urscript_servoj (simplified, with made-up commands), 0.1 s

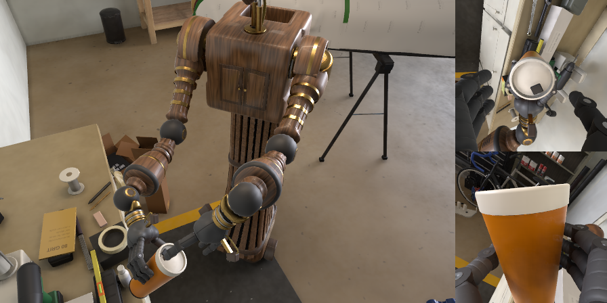R joints 47 -6 51 57 -54 -8, 799 -1 275, 59 75 -30, 76 -39 53, 69, tips 0 -46 144, 23 42 146, 0 41 146, -23 39 147. L joints 67 -3 49 -150 95 -20, 761 77 378, 29 -53 -79, 76 -38 53, 104, tips 0 62 145, 23 -60 147, 0 -60 147, -23 -59 147. Torso joints 921. Camera 1135 326 1165, -66 -25 -70, -36 93 1
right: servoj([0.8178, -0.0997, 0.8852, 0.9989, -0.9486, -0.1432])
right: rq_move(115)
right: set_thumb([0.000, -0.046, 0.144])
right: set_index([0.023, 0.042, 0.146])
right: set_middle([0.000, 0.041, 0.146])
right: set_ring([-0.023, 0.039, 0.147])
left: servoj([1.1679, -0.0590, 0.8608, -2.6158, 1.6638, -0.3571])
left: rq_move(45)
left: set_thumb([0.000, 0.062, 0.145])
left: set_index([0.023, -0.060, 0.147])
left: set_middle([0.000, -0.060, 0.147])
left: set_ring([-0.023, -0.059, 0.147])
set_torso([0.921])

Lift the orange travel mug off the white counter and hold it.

right: servoj([0.8175, -0.1046, 0.8928, 0.9845, -0.9524, -0.1336])
right: rq_move(144)
right: set_thumb([0.000, 0.004, 0.127])
right: set_index([0.023, 0.012, 0.141])
right: set_middle([0.000, 0.011, 0.140])
right: set_ring([-0.023, 0.010, 0.140])
left: servoj([1.1695, -0.0581, 0.8605, -2.6147, 1.6632, -0.3566])
left: set_ring([-0.023, -0.060, 0.147])
